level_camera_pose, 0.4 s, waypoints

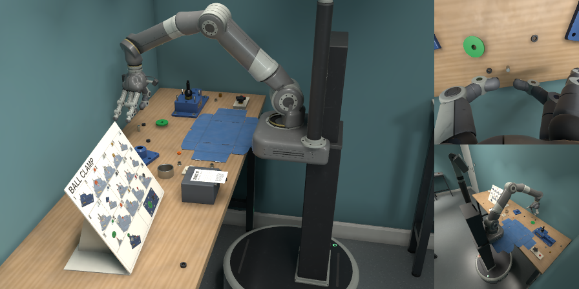R -338 855 1999, 1 100 0, -42 0 -91, 24, tips 0 -25 158, 30 125 157, 0 23 160, -30 125 157. Base. Camera 953, 0 45 89, 100 1 0
R415714750501600500458500409024t500500500i500500500m500500500r500500500 B500500500

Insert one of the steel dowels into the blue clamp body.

R414719748500600500458500409024
